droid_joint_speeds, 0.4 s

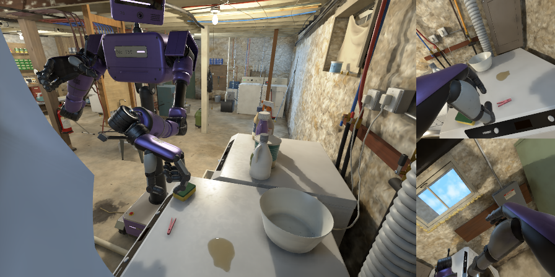R joints 34 13 -43 146 0 -96 111, 608 13 1507, 44 82 -36, 88 -48 -3, 168, tips 26 -19 216, 37 182 218, 7 183 219, -22 184 213, -49 181 180. L joints 30 7 0 87 -44 -105 90, 803 638 1118, 23 21 -95, 25 -96 -15, 18, tips 29 -51 196, 29 -113 198, 11 -76 130, -17 -71 116, -37 -69 104. Torso joints 781. Camera 1301 957 1585, -88 -29 -38, -32 95 1

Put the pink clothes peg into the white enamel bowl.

[0.00, 0.00, -0.01, 0.01, -0.01, -0.02, 0.00, 0.00, 0.000, 0.000, 0.000, 0.000, 0.000, 0.000, 0.000, 0.000, 0.000, 0.000, 0.000, 0.000, 0.000, 0.000, 0.000, 0.06, 0.02, 0.17, -0.30, 0.22, 0.32, 0.07, 0.89, 0.000, 0.000, 0.000, 0.000, 0.000, 0.000, 0.000, 0.000, 0.000, 0.000, 0.000, 0.000, 0.000, 0.000, 0.000, 0.000]
